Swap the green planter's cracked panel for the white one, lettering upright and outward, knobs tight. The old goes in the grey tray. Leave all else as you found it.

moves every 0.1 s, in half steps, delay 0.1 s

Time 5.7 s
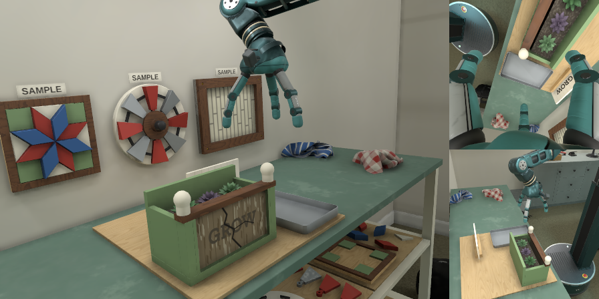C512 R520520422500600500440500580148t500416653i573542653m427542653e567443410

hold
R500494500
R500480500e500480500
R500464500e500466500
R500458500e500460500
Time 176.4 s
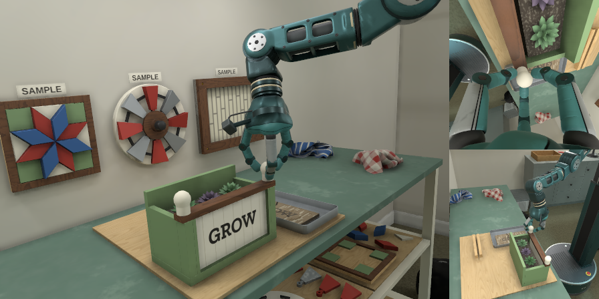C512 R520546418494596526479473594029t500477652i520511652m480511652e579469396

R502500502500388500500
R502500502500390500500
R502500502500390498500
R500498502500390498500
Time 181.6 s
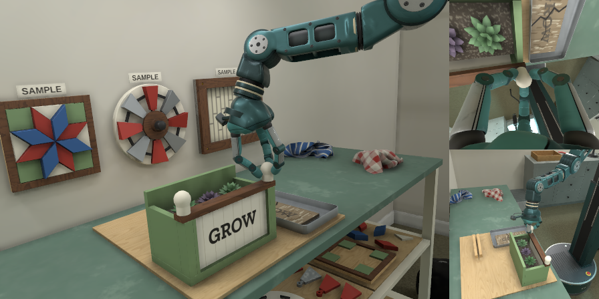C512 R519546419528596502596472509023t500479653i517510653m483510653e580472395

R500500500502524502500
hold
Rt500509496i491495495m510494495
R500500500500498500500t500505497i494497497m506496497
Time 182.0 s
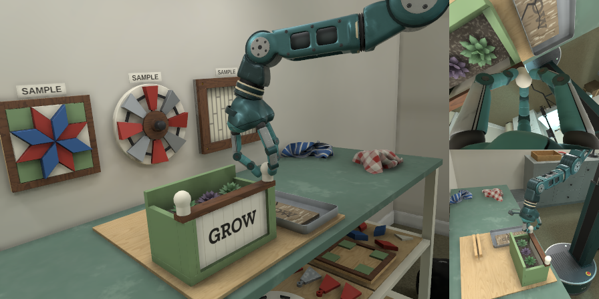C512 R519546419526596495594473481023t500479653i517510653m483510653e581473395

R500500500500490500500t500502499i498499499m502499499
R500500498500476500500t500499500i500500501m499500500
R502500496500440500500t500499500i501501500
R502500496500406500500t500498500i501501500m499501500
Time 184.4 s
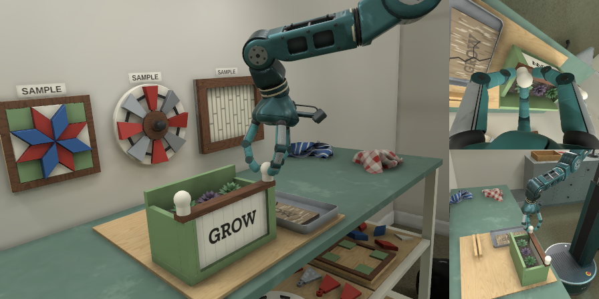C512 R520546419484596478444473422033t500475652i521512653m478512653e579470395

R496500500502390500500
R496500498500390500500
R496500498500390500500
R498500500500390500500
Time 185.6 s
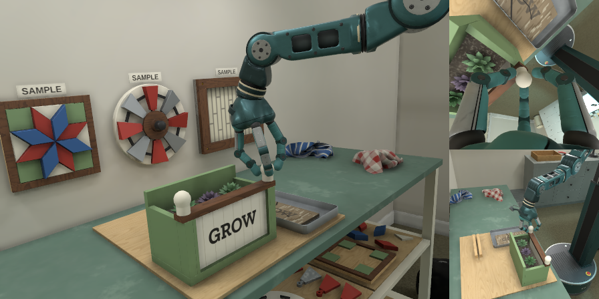C512 R519546419522597487582474450033t500475652i521512653m478512653e581473394

R502500500500524500500t500505500i495497500m505497500
R504500500498558500500
R504500502498592500500t500505500i495497500m505497500
R504500504500608498500t500501499i498499499m502499499
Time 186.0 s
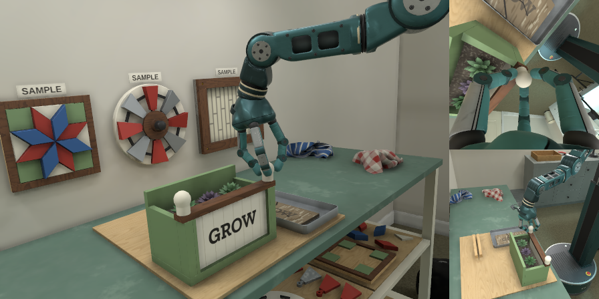C512 R519546419519596481569474433026t500478653i518510653m482511653e581473394

R504500502500612498500t500505498i495497497m506496497
R504500500502612500500t500508496i491495495m511494494
R504500500502610500500t500510496i489494494m513492493
R504498500500610500500i490494495
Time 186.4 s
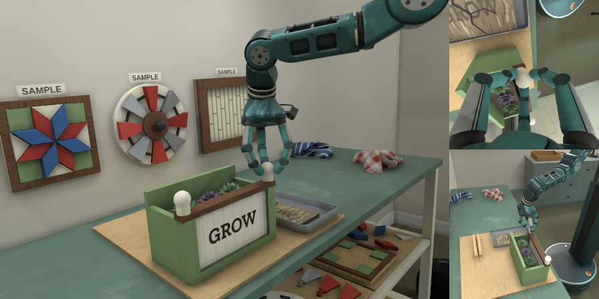C512 R520546419499596473497473404024t500479652i517510652m482511653e580472394

R504498500500610500500
R502498500500610500500
R502498498500610500500
R502498498500612500500
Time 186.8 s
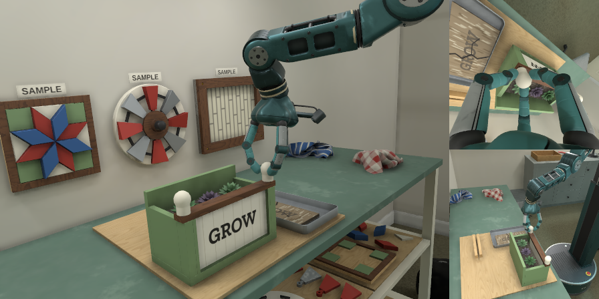C512 R520547418479596483427473437023t500479652i516509652m482510653e578470395

R502498498498612500500
R502498498498610500500
R502498498498610500500
R500498498498612500500
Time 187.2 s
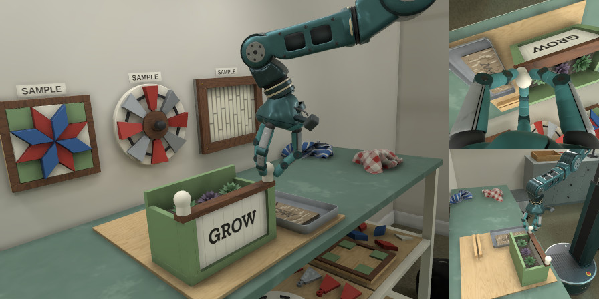C512 R519547418473596504404473512023t500479652i516509652m482510653e577468395

R500498498498612500500
R500498498500612502500
R500498500500612502500
R500498500498612502500
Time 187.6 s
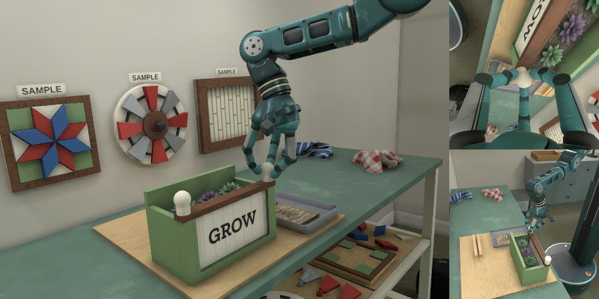C512 R519547418485596523445473579023t500479652i517510652m482510652e577468396

R498500500498612502500
R498500500500612502500
R500498502500612502500
R500498502500612502500
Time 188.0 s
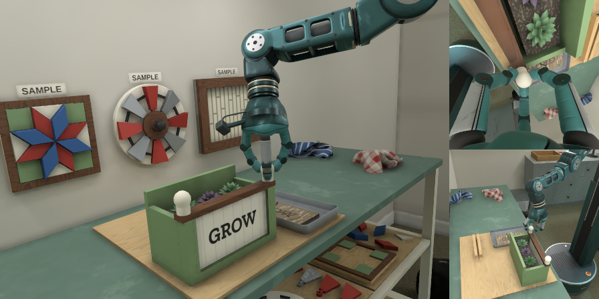C512 R519547418507596527521472594023t500479652i517510652m483510652e578469396

R498500502500612502500
R498500502500610504500i489495495m510494495
R498500502502610504500
R500500504502612502500
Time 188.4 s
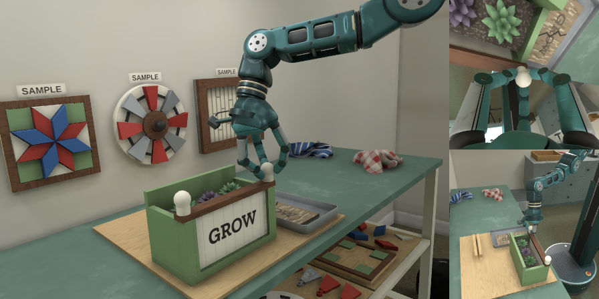C512 R519547419524596513584472547023t500478653i517510652m484509652e580471395

R498500504500604502500
R498500502500566502500
R498500502502524502500
hold
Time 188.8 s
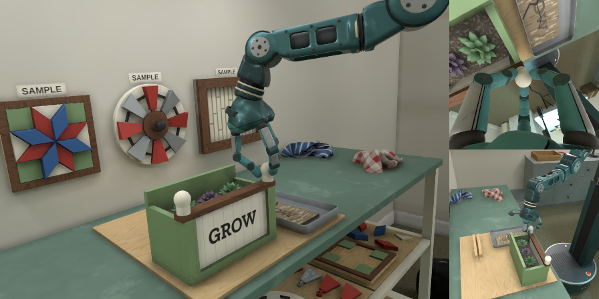C512 R519547419527596494595473482023t500478653i516510652m484509652e581472395

hold
hold
hold
R500500500500490500500t500505498i495497498m505497498
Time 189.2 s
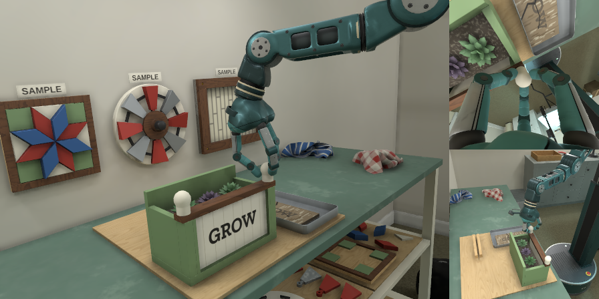C512 R519547419526596495594473481023t500478653i517510652m484509652e581473395

R500500500500474500500t500499500i499500500m501500500
R500500498500440500500i501500500m499500500
R500500498500408500500t500498500i501501500m499501500
R502500496500392500500t500498500i502501500m498501500
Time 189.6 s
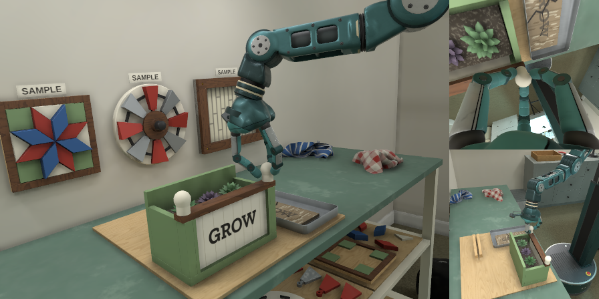C512 R519546419526596507594473521027t500476653i518510653m482510652e581473395

R502500498500388500500
R502500498498390500500
R502500498498390500500t500501500
R502500498500390500500
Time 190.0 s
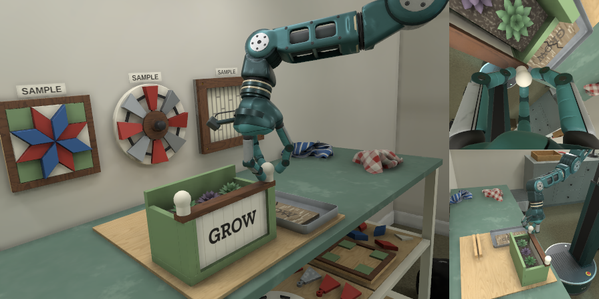C512 R520547418515596522555473579030t500475653i519511653m481511653e580472395

R504500500500390500500
R504498500500388500500
R504498500500388498500
R502500500500390498500i500500499
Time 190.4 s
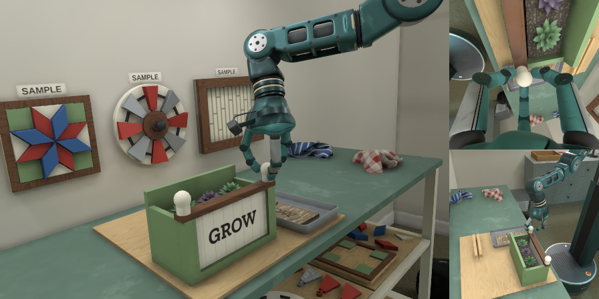C512 R520547419493596527478473594029t500476653i520511653m481511653e579470396

R502500502500390500500
R504500502500390500500
R502498502500390498500
R502500502500390498500
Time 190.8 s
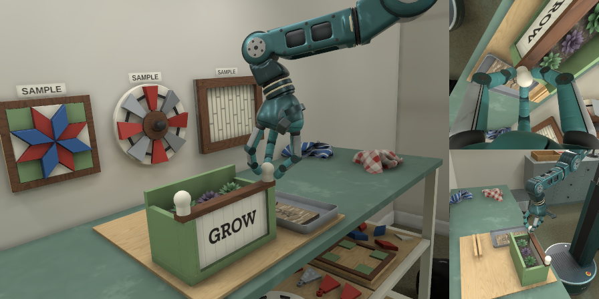C512 R520547419476596513416473547030t500476653i520512652m481511653e578468396

R500500502500390500500
R498500502500390500500
R498498504500388500500
R498498502500388500500
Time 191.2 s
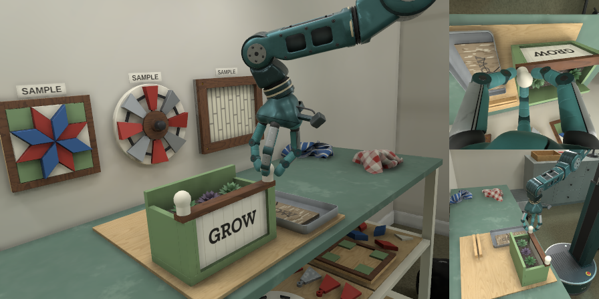C512 R520546419474596491409473469030t500476653i520512652m481511653e577468396

R498500502502390500500i501500501m499501500
R498502500502390500500
R498500500500390500500
R496500500500390500500
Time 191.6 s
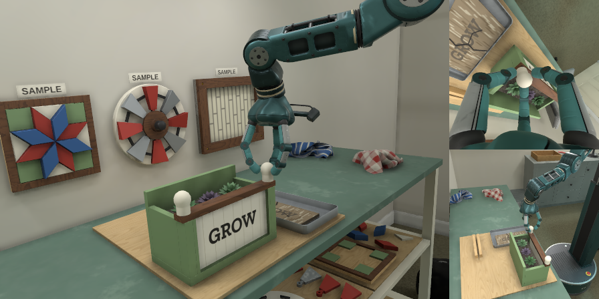C512 R520546419489596475462473412031t500476653i521512653m480512653e579470395

R496500500500390500500
R498500500500390500500m499500500
R498500500500390500500
R498500498500390500500
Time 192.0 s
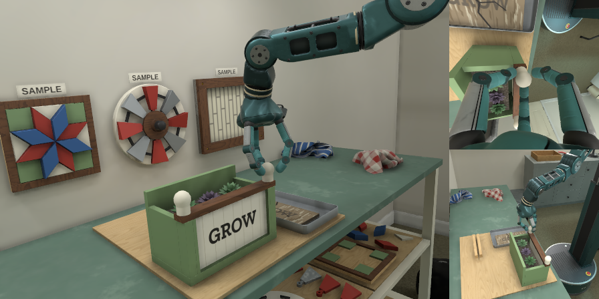C512 R519546419511596475539473412031t500476653i521512653m479512653e580472394

R498500498502396502500
R498500500502436502500
R500500502500478500500
hold
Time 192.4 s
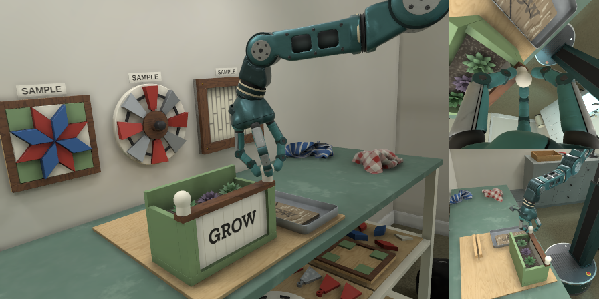C512 R519546419523596487582474449032t500476653i521512653m479512653e581473394

hold
hold
R502500500500500500500
R502500500500504500500t500506500i495497500m505497500
R502500500500514500500
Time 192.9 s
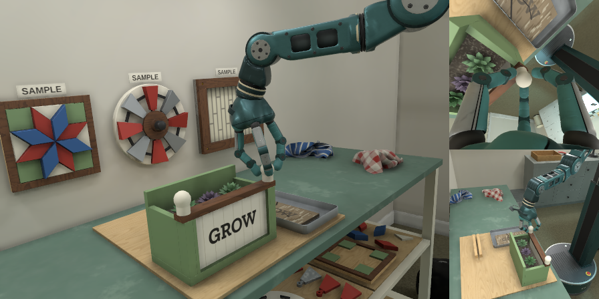C512 R519546419523596486582473450032t500476653i521512653m479512653e581473394

R502500500500542500500t500506500i495497500
R504502500500578500500t500500499i494497499m500500499
R504502502500602500500t500507497i493496497m507496497
R504500500500610500500t500513494i488493493m513492493
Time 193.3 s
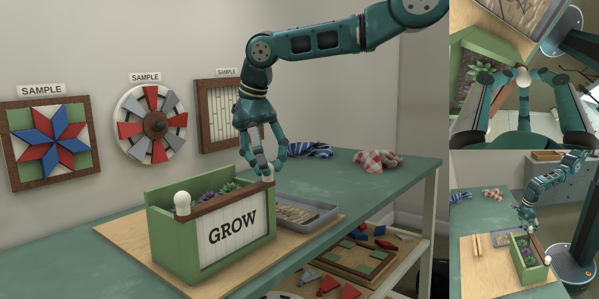C512 R519546419517596480562474426025t500478654i517510653m481511653e581473394

R502500500500610500500t500517492i484491490m519489490
R502500500500610500500t500516493
R502498500500612500500
R502498500500612500500m517489491
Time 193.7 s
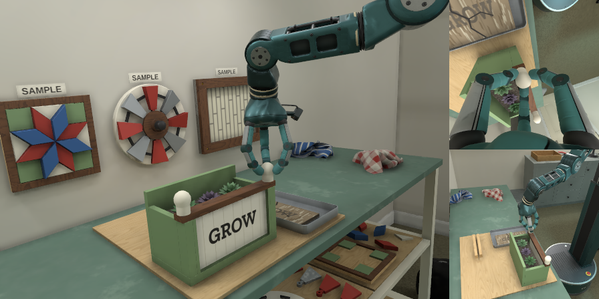C512 R520547419496596473488473404023t500480653i516509652m482510652e580472394

R502498500500610500500
R502498500500610498500
R502498500500612498500
R502498500500610500500
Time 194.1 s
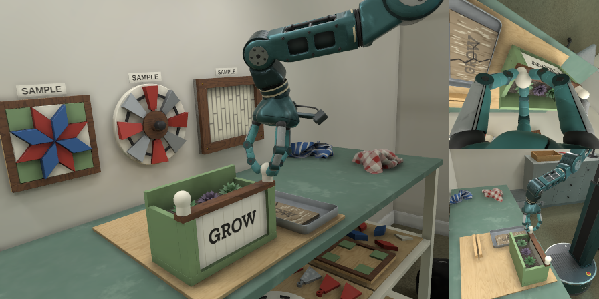C512 R520547418478596485421473445023t500480653i516509652m482510652e578469395

R502498498498610502500
R502498498498612502500
R502498500498612500500
R502498500498612500500
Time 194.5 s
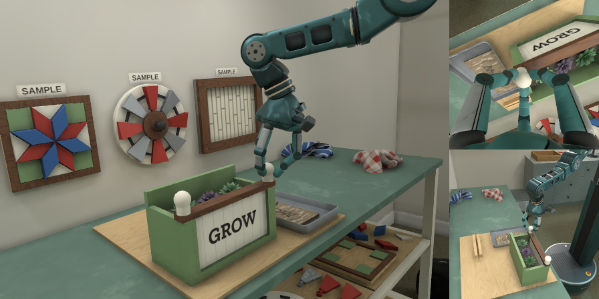C512 R519547418473596507406473522023t500480653i516509652m482510652e578468395

R500498500498612500500
R500498500498612502500
R500498500498612502500m517489491
R498498502498612502500i483490491m516489491
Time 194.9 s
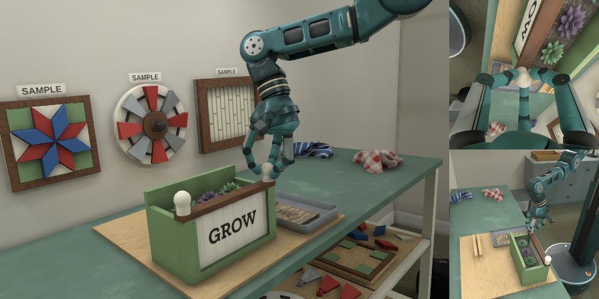C512 R519547418487596524453473584023t500480653i517510652m483510652e578468396

R496498502500612502500m514490492
R496500502500614502500
R494500504500614504500i481489490m512492493
R494500506500612504500m511493494
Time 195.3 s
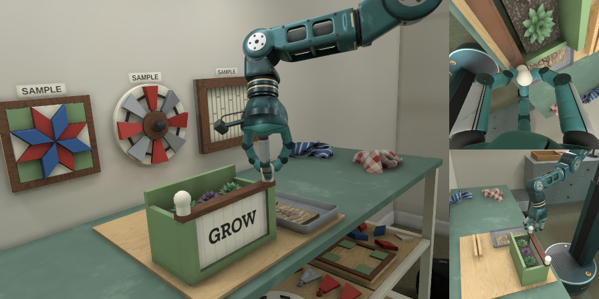C512 R520546418512596525540472587022t500480653i518511653m486508651e580471396

R494500506500612502500
R496500508500612502500
R496500510502612504500i481488490m510494495
R500502508502614502500i482488490
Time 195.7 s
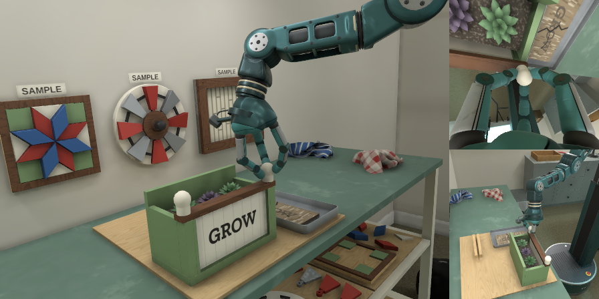C512 R519546418526596510588472539022t500479653i518510653m486508651e580472395

R500502506502590502500i482488490m512493494
R500502504502542502500i484488490m513492493
Ri484488491
Ri485489492m515490492
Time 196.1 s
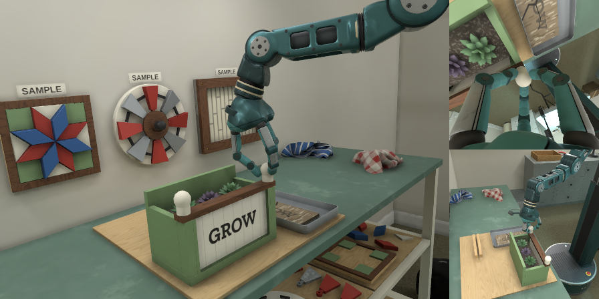C512 R519546419526596495595473482022t500479653i516509652m483510652e581473395

Ri486489492m515490492
R500502500500502500500t500508496i493494496m508495496
Rt500499500i499500500m501500500
Ri501500500m499500500
Rt500498500i501501500m499501500
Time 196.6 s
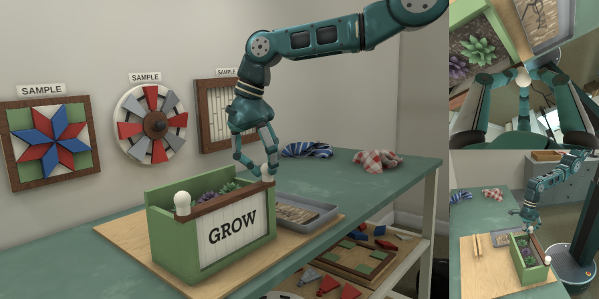C512 R519546419526596495594473481024t500478653i516509652m482510653e581472395

Rt500498500i502501500m498501500
R500500500t500498500i502501500m498501500
Rt500493500i508505500m493504500
Rt500489499i512507500m489506500
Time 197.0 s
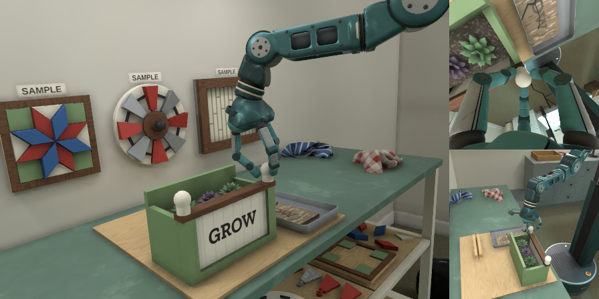C512 R519546419526596495594473481029t500475653i519511652m480511653e581473395

Rt500490499i511507500m490506500
hold
hold
hold
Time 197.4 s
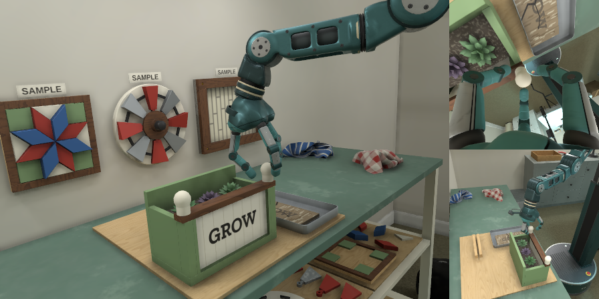C512 R519546419526596495594473481054t500464653i530518653m470518653e581473395

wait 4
R500496500
R500490500
R502478498
R502460500
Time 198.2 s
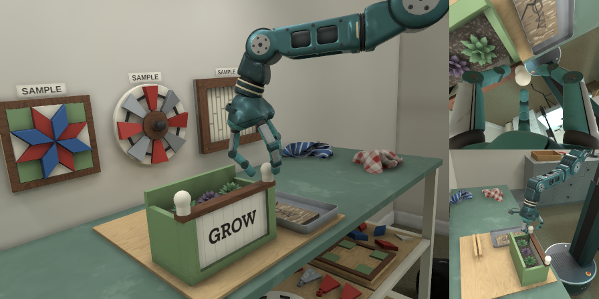C512 R519545419526596495594473481055t500464652i531518653m469518653e581473395

R512440510500496500500
R536428524498492500500
R563440543
R587464559498506500500
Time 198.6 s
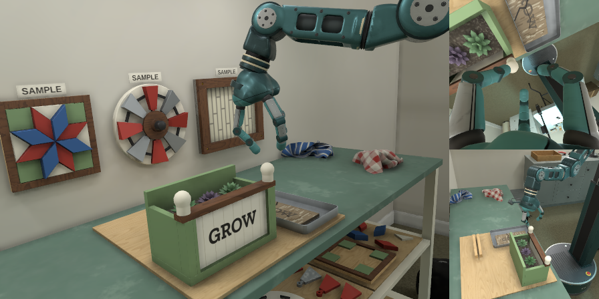C512 R524532422526597495595474484055t500464652i531518653m469518653e585477395

R601484567500516500500
R605496567500522498500
R593500559500528498500
R575504545500534498500
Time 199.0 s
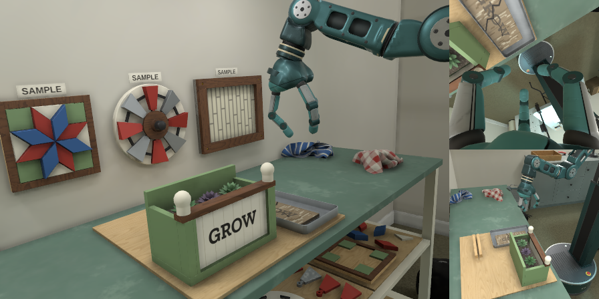C512 R546528436524597492593474472055t500464652i531518653m469518653e598487400

R550504529500530496500
R520502512
hold
hold
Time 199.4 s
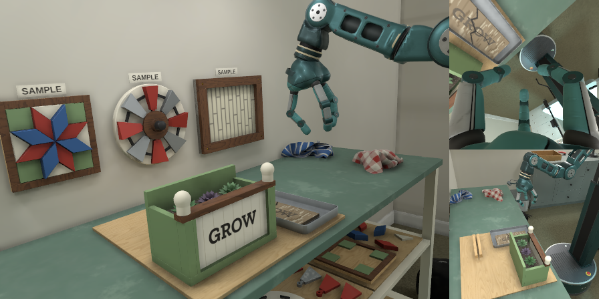C512 R555529441524596488586473457055t500464652i531518653m469518653e605490401

R500500500
hold
hold
hold
hold
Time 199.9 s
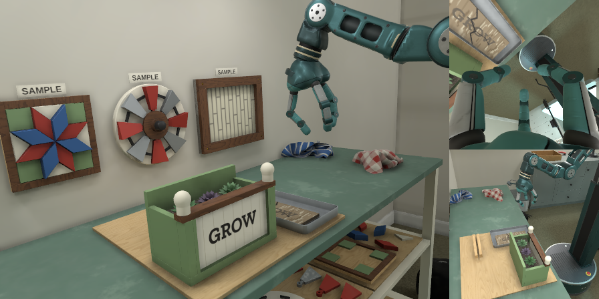C512 R555529441524596488586473458055t500464652i531518653m469518653e605490401

hold
hold
hold
hold
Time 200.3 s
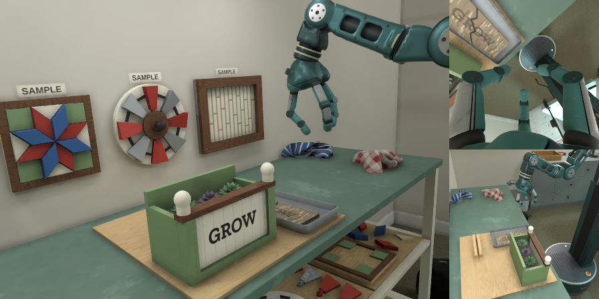C512 R555529441524596488586473458055t500464652i531518653m469518653e605490401

hold
hold
hold
hold
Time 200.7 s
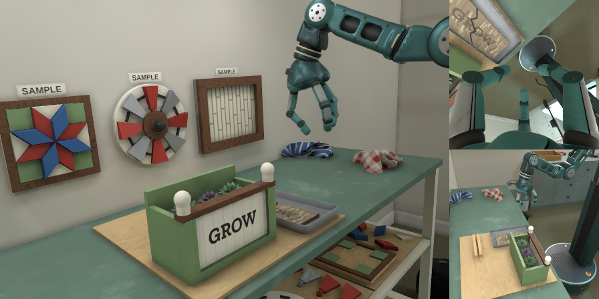C512 R555529441524596488586473458055t500464652i531518653m469518653e605490401

done
